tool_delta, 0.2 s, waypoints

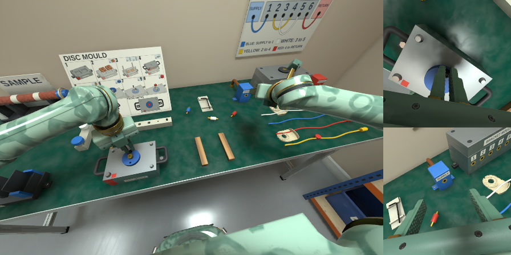R 289 314 438, 15 56 81, 98 1 -19, 77. L -222 400 227, 0 100 0, 83 0 56, 8. Base. Head -12 51. Camera 486, 0 78 63, 100 0 0

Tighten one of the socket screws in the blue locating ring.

R500500500 L499503501500500553492 B500500500
